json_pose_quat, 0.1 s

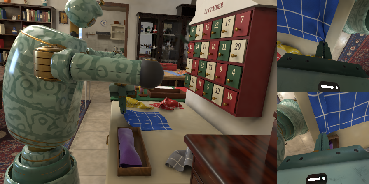R 384 -32 838, 10 0 -100, 100 1 10, 2. L 383 193 802, 9 0 -100, -100 1 -9, 4. Base. Camera 342 -908 1118, 12 97 -21, 99 -11 6
{"right": {"position": [0.384, -0.032, 0.838], "rotation": [0.035, 0.704, 0.709, 0.034], "gripper": 0.002}, "left": {"position": [0.383, 0.193, 0.802], "rotation": [0.031, -0.702, 0.711, -0.033], "gripper": 0.004}, "base": [0.000, 0.000, 0.000]}

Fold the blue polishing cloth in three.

{"right": {"position": [0.387, -0.032, 0.837], "rotation": [0.028, 0.704, 0.709, 0.027], "gripper": 0.000}, "left": {"position": [0.385, 0.194, 0.802], "rotation": [0.024, -0.702, 0.711, -0.027]}}
